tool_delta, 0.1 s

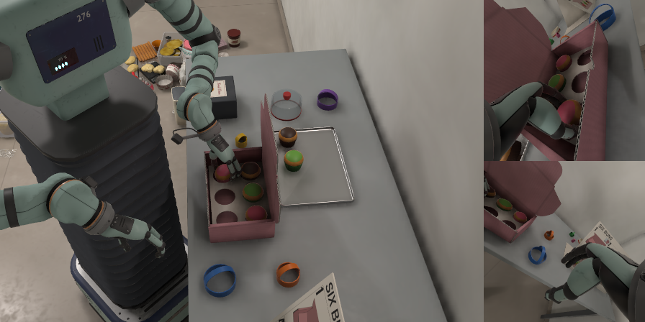R -218 869 538, 7 100 -1, 99 -7 -14, 55, tips 13 5 105, 18 73 106, 3 73 106. L -66 1021 868, 0 100 0, -80 0 60, 42, tips 12 -10 105, 17 -66 105, 3 -65 105. Base. Camera 1880, -1 75 66, 100 2 0

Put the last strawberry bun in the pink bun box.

R500500500500500500501t500500500i500500500m500500500 L500500500500500500501t500501500i500499500m500499500 B500500500
